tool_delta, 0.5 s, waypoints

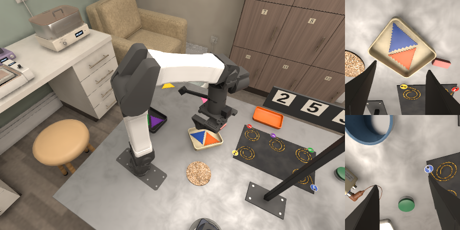R 514 513 131, -1 100 0, -84 -1 55, 75. L 118 540 415, 8 99 -10, 71 1 71, 75. Camera 640, 0 77 64, 100 0 0

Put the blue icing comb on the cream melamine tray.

R500500500 L498499485500500500500
